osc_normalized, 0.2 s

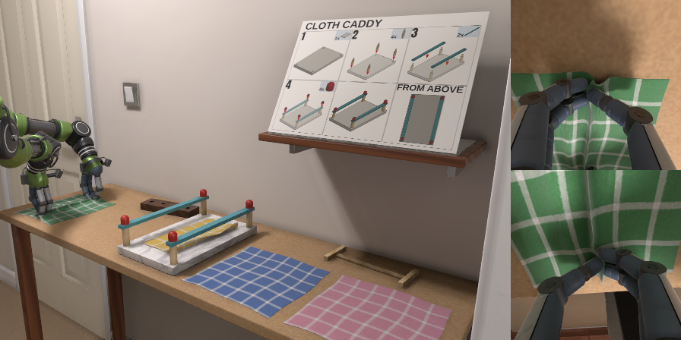R 392 135 16, 0 0 -100, -1 -100 0, 0, tips 0 0 142, 12 13 145, -12 15 145. L 590 129 16, 0 0 -100, -1 -100 0, 0, tips 0 -2 141, 12 -18 145, -12 -16 145. Base. Camera -299 -1231 501, 79 57 -24, 59 -81 1

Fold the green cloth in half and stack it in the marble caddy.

[0.003, 0.000, 0.026, 0.000, 0.000, 0.000, 0.99, 0.000, 0.000, 0.000, 0.000, -0.010, -0.003, 0.000, -0.010, 0.000, -0.002, -0.001, 0.028, 0.000, 0.000, 0.000, 1.00, 0.000, 0.000, 0.000, 0.000, 0.000, 0.000, 0.000, 0.000, 0.000, 0.000, 0.000, 0.000]
